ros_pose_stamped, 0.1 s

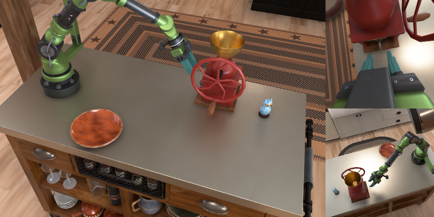R 555 175 120, 56 0 -83, 0 -100 0, 43. Camera 788 -896 927, -23 68 -69, 94 33 1
pose: {position: {x: 0.5547, y: 0.1753, z: 0.1203}, orientation: {x: -0.957, y: 0.001, z: -0.290, w: 0.002}}
gripper: {position: 0.0426}

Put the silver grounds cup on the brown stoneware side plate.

pose: {position: {x: 0.5695, y: 0.1749, z: 0.1021}, orientation: {x: -0.954, y: 0.000, z: -0.299, w: 0.001}}
